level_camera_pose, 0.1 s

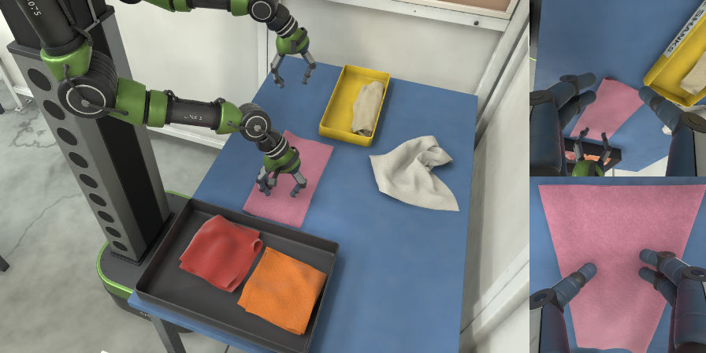R 42 863 701, 1 100 -1, -97 1 23, 49, tips 0 -33 145, 12 33 147, -12 32 147. L 81 740 1011, 6 99 -14, 100 -5 4, 49, tips 0 33 145, 12 -32 146, -12 -33 146. Base. Camera 892, 0 75 66, 100 0 0
R510716425501600499403501523049t500500500i500500500m500500500 L520685503506599486600495504049t500500500i500500500m500500500 B500500500

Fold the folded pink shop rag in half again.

R511717426500600500403500524049
